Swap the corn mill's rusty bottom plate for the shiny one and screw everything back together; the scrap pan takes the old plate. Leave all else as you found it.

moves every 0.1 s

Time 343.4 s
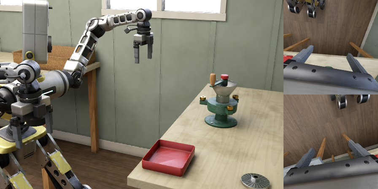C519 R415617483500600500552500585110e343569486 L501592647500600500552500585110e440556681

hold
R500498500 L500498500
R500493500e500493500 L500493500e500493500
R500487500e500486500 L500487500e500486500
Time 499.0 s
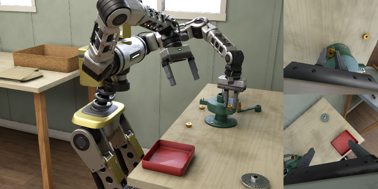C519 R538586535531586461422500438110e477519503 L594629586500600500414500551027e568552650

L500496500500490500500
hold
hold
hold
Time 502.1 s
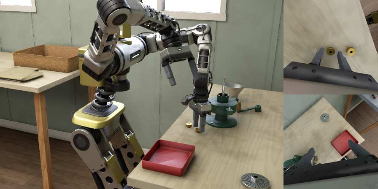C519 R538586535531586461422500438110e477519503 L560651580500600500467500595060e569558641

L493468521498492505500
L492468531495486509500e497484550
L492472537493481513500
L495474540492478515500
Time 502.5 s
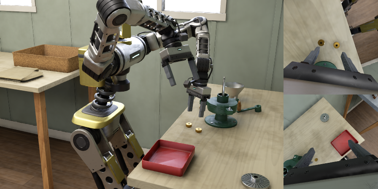C519 R538586535531586461422500438110e477520503 L557637593488599492449501586071e568552662

L500476541490477515500
L508477540488477514500
L515478538488477513500
L524478533487477511500
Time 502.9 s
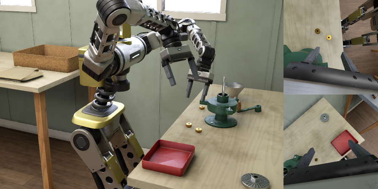C519 R538586535532586461422500438110e477519503 L560627610474591468422500563071e556559695

L533480528486477509500
L541482520485478508500e475514528
L546485513485479507500e486509514
L549489504488482505500e499505502
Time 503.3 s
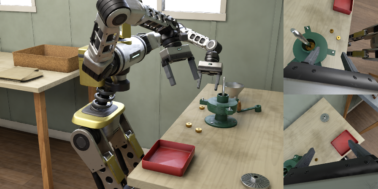C519 R538586535532586461422500438110e477519503 L577618620479577440405500533071e545566709

L546494497491487503500e509500492
L533502490495493501500
L519510485498497500500
L506518479
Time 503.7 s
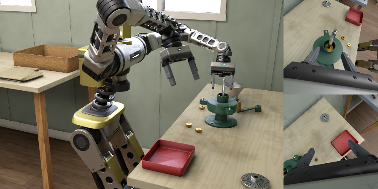C519 R538586535531586461422500438110e477520503 L592619616485571431402499520071e550566704

L498523477
L496518482
L497511489e506507494
L499506494e502507499
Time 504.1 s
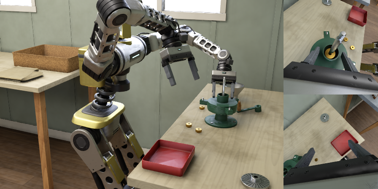C519 R538586535532586461422500438110e477519503 L591626608486571431402500520071e555568699

L500503498500499500469
L500501499
hold
hold
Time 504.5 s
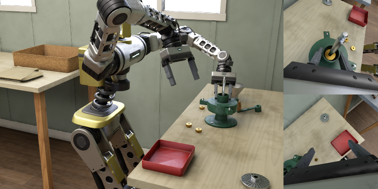C519 R538586535531586461422500438110e477519503 L591627607486571431402500519051e555569699

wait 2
L500492500
L500482500
L501464499
L500451500
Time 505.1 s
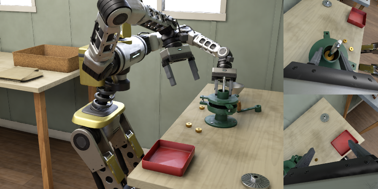C519 R538586535531586461422500438110e477519503 L591620607486571431402499519051e554567700

L500445500e495483502
L500446500e496482500
L501449500e497485499
L503454501e499487497
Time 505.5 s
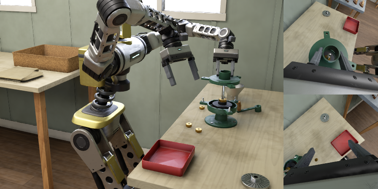C519 R538586535531586461422500438110e477519503 L592597608486571431402499519051e552559701

L514466505499499499500e501489495
L527479509499497499500
L540495511500492500500
L548508509500489500500
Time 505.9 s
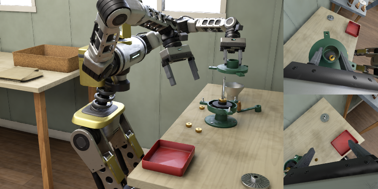C519 R538586535531586461422500438110e477519503 L600588610489571430401500516051e554556697

L550517505499486500500
L549521501499484500500
L547524497500484500500e514505480
L546527494500484499500e515506477
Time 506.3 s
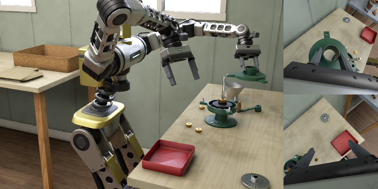C519 R538586535531586461422500438110e477519503 L624598612506571430400499491051e560559689

L543531491500484499500e515510476
L540534490500484500500e514517476
L536536488499484500500e513521476
L532539487499484500500
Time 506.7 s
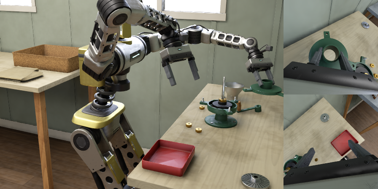C519 R538586535531586461422500438110e477519503 L643613607522571433405499467051e567566678

L527541487500484500500
L522543488500485499500
L516545490500488499500
L511545493500492500500
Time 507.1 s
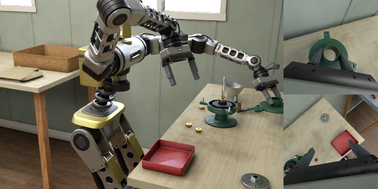C519 R538586535531586461422500438110e477519503 L653633602536571440415499448051e570576667

L506539496500495500500
L501532498
L500520499
L499512500
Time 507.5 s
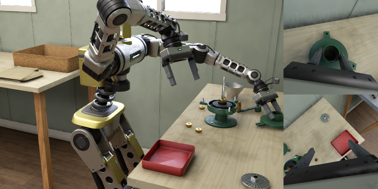C519 R538586535531586461422500438110e477519503 L654647601539571441417499444051e571586661

hold
L499500501
hold
hold
L500501500500500500519
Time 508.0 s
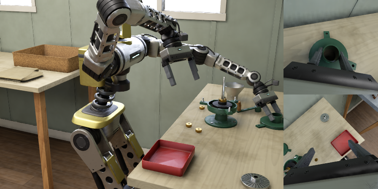C519 R538586535531586461422500438110e477519503 L654649601539571441417499444051e570587661

hold
hold
hold
hold
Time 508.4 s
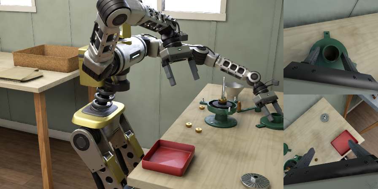C519 R538586535531586461422500438110e477519503 L655649601539571441417500444070e570587661

hold
hold
L497494505
L492486511
L485476519500501500500
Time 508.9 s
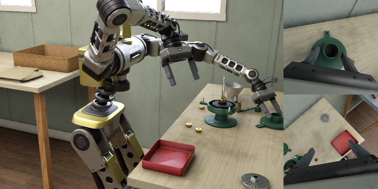C519 R538586535531586461422500438110e477519503 L653646603539571441417500444070e570584666

L476471524500503500486
L466470523499510500500
L456472518499517500500
L451474514500522500500
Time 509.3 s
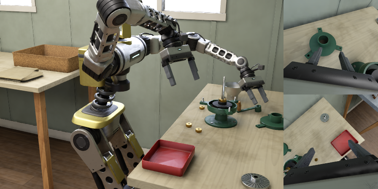C519 R538586535531586461422500438110e477519503 L636633613528570435408500460056e564575686

L447476513500526500500e481491531
L446478511500527500500
L445480510500527500500
L444482509500526501500
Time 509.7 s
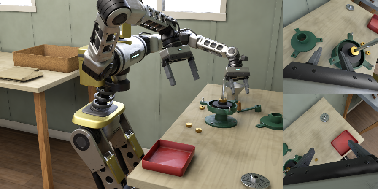C519 R538586535531586461422500438110e477519503 L612623618502571429400501498056e555572699

L445484506500524501500
L454492500500517500500
L466502493500509500500
L481508490500504501500
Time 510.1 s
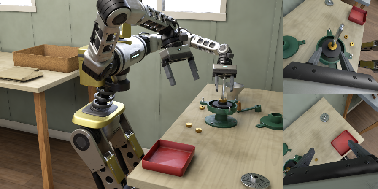C519 R538586535531586461422500438110e477519503 L595621618488571430402501518056e550572705

L492510490
L498507493
hold
hold
hold
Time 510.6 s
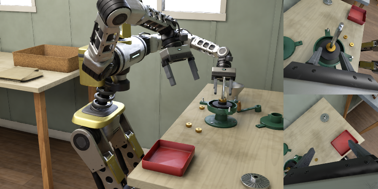C519 R538586535531586461422500438110e477519503 L593624615486571431402500520056e551573704

hold
L499504496
L498508492
L497513487
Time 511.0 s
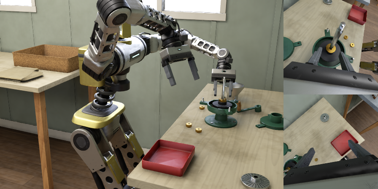C519 R538586535531586461422500438110e477519503 L592626613486571431402500520056e552573703

Re500501500 L497516484e509500490
L498513487
L499507492
L499504496
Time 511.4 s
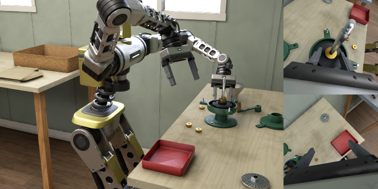C519 R538586535531586461422500438110e477519503 L591631608486571431402500520056e555574700

L499502498
L500501499
hold
hold
L500500500500500500470
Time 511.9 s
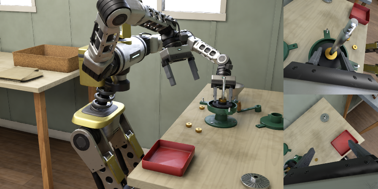C519 R538586535531586461422500438110e477519503 L591631607486571431402500520056e555574700

hold
hold
hold
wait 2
L500493500
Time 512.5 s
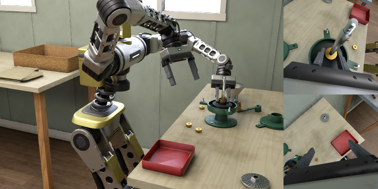C519 R538586535531586461422500438110e477519503 L591631607486571431402500520038e555574700

L500485500
L500472500
L500462500
L500458500
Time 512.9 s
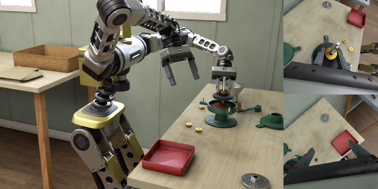C519 R538586535531586461422500438110e477519503 L591621607486571431402500519038e554571701

L500459500
L500460500
L501460500e499486499
L500460500
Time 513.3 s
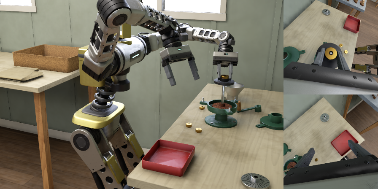C519 R538586535531586461422500438110e477519503 L591604608486571431402500520038e553566701

R500500501500500500460 L500461501
R503503505500500500460 L504465510499499500500
R508507512500498500460 L510470522499497500500
R515512523500494499472 L516481536500494500500
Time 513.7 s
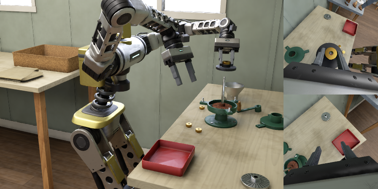C519 R540588539532586461423500436050e480519504 L594587614488571430401500516038e552562702

R521517533499490499500 L520491545500491500500
R525519538497484498500e533500525 L522499549500489500500
R527520540497478496500e530502524 L522502549500487500500
R527520541498474495500e527506520 L521504548500487500500
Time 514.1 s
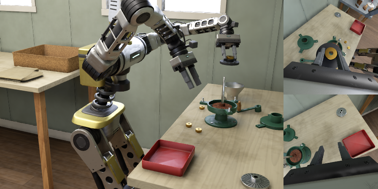C519 R552597556545583469444500417046e494519515 L604587636501571430400500498038e544565710

R527520541498472495500e526510517 L521506548500487499500
R527521542498472495500e526512516 L522507549500487499500
R527520542499473494500 L522508549499486500500
R527520542499473494500 L521509548500486500500
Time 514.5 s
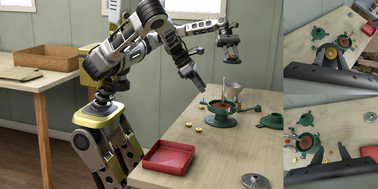C519 R562605572559579486477500403046e506525523 L612591655514571431402500481038e538569715

R526521541500472494500 L521509548500487500500
R526521541500472494500 L521509548500489500500
R526521541501473494500 L520509546500490500500
R526522540501475495500 L516508539500493500500
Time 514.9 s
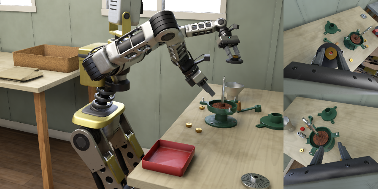C519 R575616593566574515522500403046e517535527 L623596679527571435408500462038e537570716

R526523537501479496500e520526515 L513506530500496500500
R525523532501486497500e518525519 L509503520
R524522524501493498500e515524519 L505501512e504496497
R518517514501497498500
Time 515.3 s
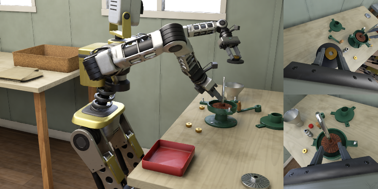C519 R586626607565571528540500408046e525546535 L626598687528571435408500460038e540569714

R511511506500499499500 L500497501500500499500
R506505501
hold
hold
hold
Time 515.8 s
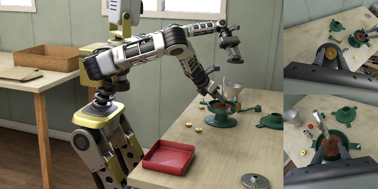C519 R588628608565571528540500408046e526549538 L626598687528571435408500460038e540569714

hold
hold
R502502501
R505506502
R509510504
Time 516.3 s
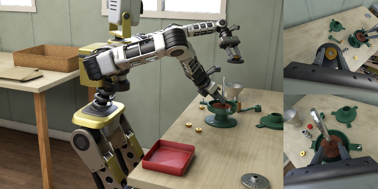C519 R590630608565571528540500408046e527550538 L626598687528571435408500460038e540569714

R512512505e506517504
R509509504e505517500
R505505502e503512498
R502502501
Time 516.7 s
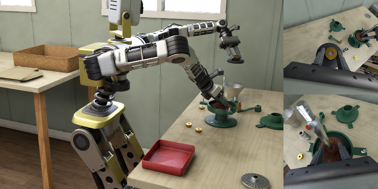C519 R593633610565571528540500408046e529557539 L626598687528571435408500460038e540569714

R501502500
R501501500
hold
hold
R499499500500500500467
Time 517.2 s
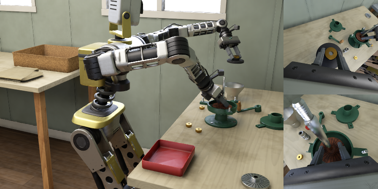C519 R593634610565571528540500408046e529558540 L626598687528571435408500460038e540569714

hold
hold
R500500500
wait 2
R500492500
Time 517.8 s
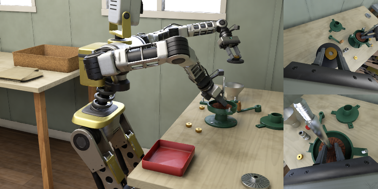C519 R593634610565571528540500408025e529557540 L626598687528571435408500460038e540569714

R500483500
R500470500
R500461500
R500456499
